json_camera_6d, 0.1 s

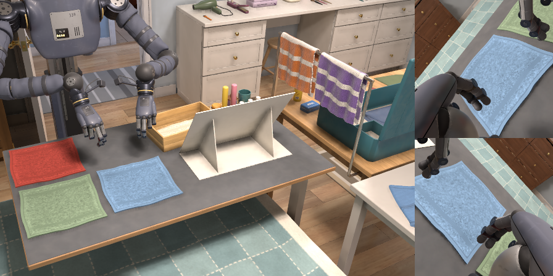R -409 4 1624, -3 84 54, 65 42 -63, 44, tips 15 17 124, 24 76 126, 7 76 125, -10 40 66, -22 39 59. L -249 -27 1683, -4 84 53, -9 -54 84, 44, tips 15 -18 125, 23 -77 126, 6 -77 125, -10 -40 66, -21 -39 60. Base. Camera 1004, 3 -85 -53
{"right": {"position": [-0.409, 0.004, 1.624], "rotation": [0.756, -0.330, 0.565, 0.653, 0.423, -0.628], "gripper": 0.044, "thumb": [0.015, 0.017, 0.124], "index": [0.024, 0.076, 0.126], "middle": [0.007, 0.076, 0.125], "ring": [-0.010, 0.040, 0.066], "little": [-0.022, 0.039, 0.059]}, "left": {"position": [-0.249, -0.027, 1.683], "rotation": [-0.996, 0.016, -0.091, -0.085, -0.535, 0.840], "gripper": 0.044, "thumb": [0.015, -0.018, 0.125], "index": [0.023, -0.077, 0.126], "middle": [0.006, -0.077, 0.125], "ring": [-0.010, -0.040, 0.066], "little": [-0.021, -0.039, 0.060]}, "base": [0.000, 0.000, 0.000]}

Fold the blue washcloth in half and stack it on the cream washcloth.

{"right": {"position": [-0.391, 0.031, 1.605], "rotation": [0.748, -0.335, 0.573, 0.663, 0.418, -0.622], "gripper": 0.044, "thumb": [0.015, 0.017, 0.124], "index": [0.024, 0.076, 0.126], "middle": [0.007, 0.077, 0.125], "ring": [-0.010, 0.040, 0.066], "little": [-0.021, 0.039, 0.060]}, "left": {"position": [-0.232, 0.000, 1.666], "rotation": [-0.994, 0.026, -0.102, -0.100, -0.534, 0.840], "gripper": 0.044, "thumb": [0.015, -0.018, 0.125], "index": [0.023, -0.077, 0.125], "middle": [0.006, -0.077, 0.125], "ring": [-0.010, -0.040, 0.065], "little": [-0.021, -0.039, 0.060]}, "base": [0.000, 0.000, 0.000]}
